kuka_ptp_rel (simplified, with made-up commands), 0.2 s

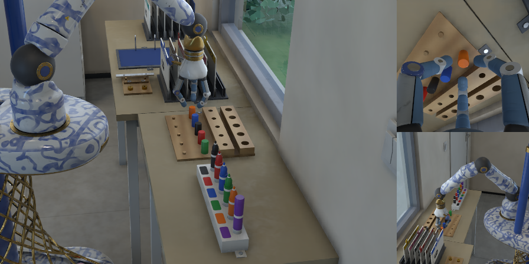R joints -60 41 -22 97 20 46 -8, 409 340 60, -1 -1 -100, 79 61 -1, 39, tips 0 -27 146, 24 14 147, -24 14 147. Torso joints 509. Base. Camera 758 -1243 867, -18 85 -49, 98 22 3

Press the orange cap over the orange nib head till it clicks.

PTP_REL {A1 -0.01, A2 0.07, A3 0.04, A4 -0.05, A5 0.03, A6 -0.02, A7 0.03}
GRIP(39.3)
